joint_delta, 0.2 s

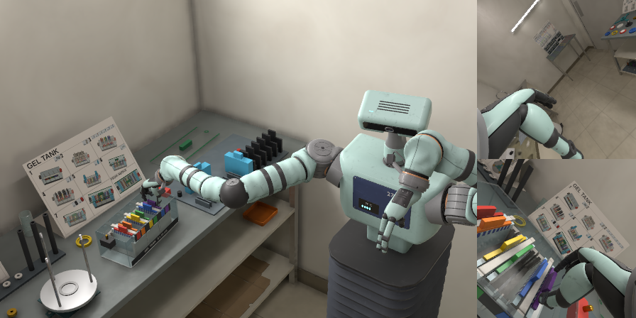R joints 85 36 114 82 -53 -56 -13, 343 -752 973, 1 -7 -100, 16 -98 7, 28, tips 12 11 105, 12 67 105, 6 36 60. L joints 136 73 -81 96 138 -112 90, 454 188 1352, 0 0 -100, -100 0 0, 81, tips 13 10 103, 18 -89 104, 3 -90 105. Torso joints 264. Base. Camera 1420 576 2203, -64 -55 -54, -62 78 -4

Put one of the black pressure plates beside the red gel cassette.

R521505483508487483505501t500500500i500501500m500500502 L500501500500500500500500 B500500500
